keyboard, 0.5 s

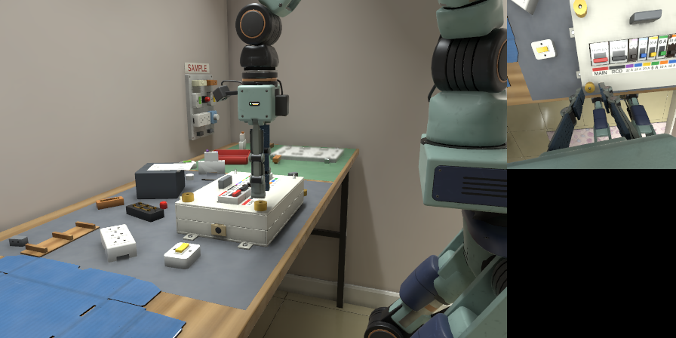R 11 195 691, 0 100 0, 21 0 98, 36. Base. Camera 1093, 0 23 97, 100 2 0

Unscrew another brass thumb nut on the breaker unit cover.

> a1 f17 s3 q1
